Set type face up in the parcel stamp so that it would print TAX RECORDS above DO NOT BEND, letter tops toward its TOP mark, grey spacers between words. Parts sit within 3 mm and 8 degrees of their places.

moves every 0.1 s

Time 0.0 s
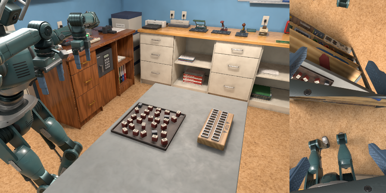C530 R414595431499600499484499401110e388552362 L425597500500600499515501599110e423556574

hold
B500501499
B500502496
B500505492
B500508488
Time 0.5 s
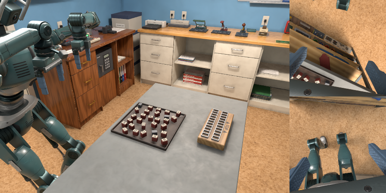C530 R414595431499600500483499401110e387552363 L426597500500600499516501599110e424556574

B499510485
B499513481
B499515476
B500517473
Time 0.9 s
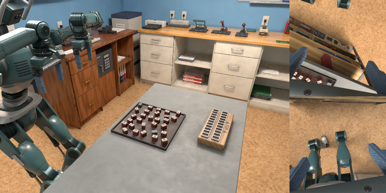C530 R411595433499600500478499402110e381552366 L427597501500600499522501598110e430556575

B500520470
B500522466
B499524463
B499526459
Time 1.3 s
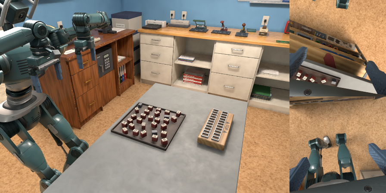C530 R408595435499600500468499405110e371552371 L431597501500600499531501595110e440556574

B500528457
B500530454
B500532451
B500533449
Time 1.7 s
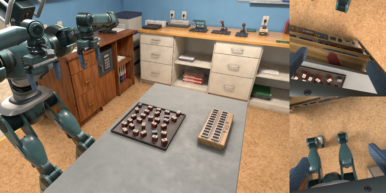C530 R404595438499600500456499410110e358552380 L435597501500600499544501590110e454556572

B500535446
B500536445
B500538442
B500539441
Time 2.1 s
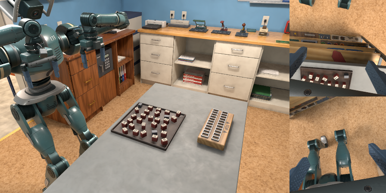C530 R399595444499600500442499419110e345552394 L440597500500600499558501582110e471556567

B500540439
B500539439
B500540437
B500541437
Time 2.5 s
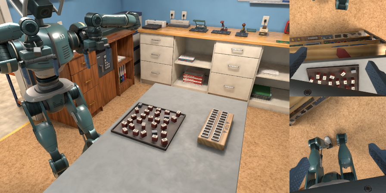C530 R395595450499600500428499431110e332552411 L445597498500600499572501570110e488556559

B500542436
B501541436
B501541436
B500541437
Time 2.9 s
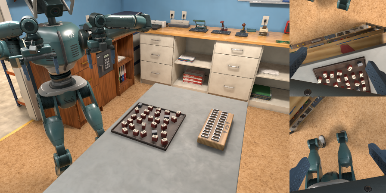C530 R392595457499600500416499446110e323552431 L451597495500600499584501555110e504556547

B500541438
B500539439
B500539439
B500538441
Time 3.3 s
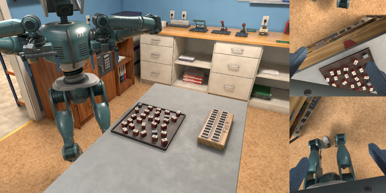C530 R390595465499600500408499462110e318552451 L455597491500600499592501539110e517556532

B500537443
B500536445
B500535446
B500533449
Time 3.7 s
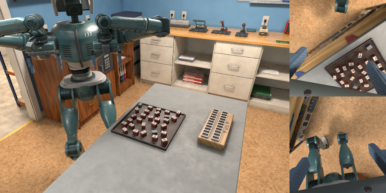C530 R390595472499600500403499478110e316552471 L459597487500600499597501523110e526556517

B500532451
B500530454
B499528457
B499525461
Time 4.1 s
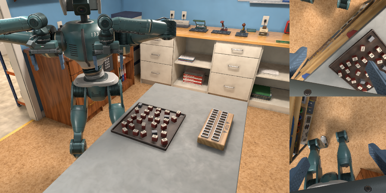C530 R391595478499600501400499491110e318552487 L461597484499600499600501509110e532556504

B500524463
B500522466
B499519470
B499517474
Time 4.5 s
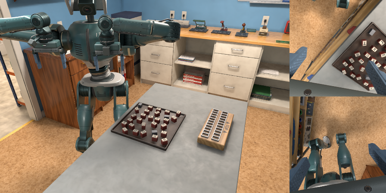C530 R392595482499600501400499501110e320552498 L462597481499600500600501499110e535556494

B500515477
B500513481
B500510485
B499507489
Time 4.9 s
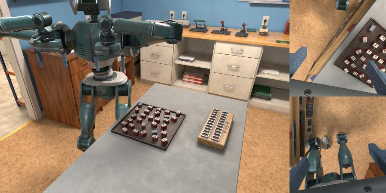C530 R393595484499600501400499507110e322552505 L463597479499600500600501493110e536556488

B499504493
B500502497
hold
hold
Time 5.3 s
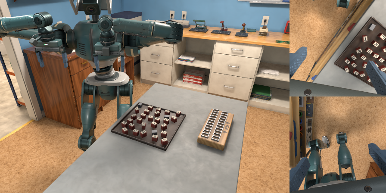C530 R393595485499600501400499509110e323552506 L463597478499600500600501492110e536556486

hold
hold
hold
L503501498500501501500
L509502495500503502500
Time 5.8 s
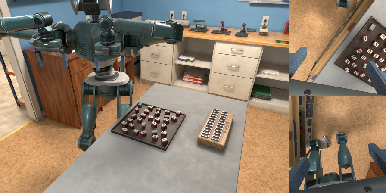C530 R393595485499600501400499509110e323552506 L463597478499600499600501491110e537556487

L516503492500505503500
L524504489500506503500e522518513
L531507487500508503500e528524518
L539510487500509503500e531528524
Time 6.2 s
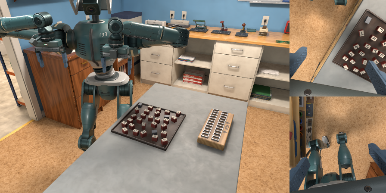C530 R393595485500600501400499509110e323552506 L473599474494600500598506482110e546564492

L546512489499509503500e532526532
L552513492499509501500e532523538
L554514497498509499500e528519541
L555514501499509497500e526517543
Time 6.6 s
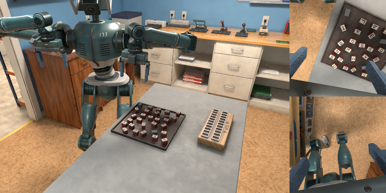C530 R393595485500600501400499509110e323552506 L494605471492600499595508469110e559574508

L553513505499508496500e520512541
L549511508500507496500
L542508510500506495500
L533505509501504496500
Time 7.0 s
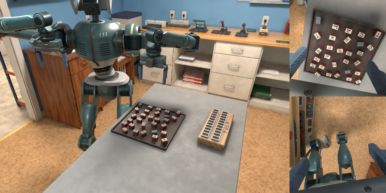C530 R393595485500600501400499509110e323552506 L515609474497600499591502459110e566577525

L521503506501503497500
L511502503
hold
hold
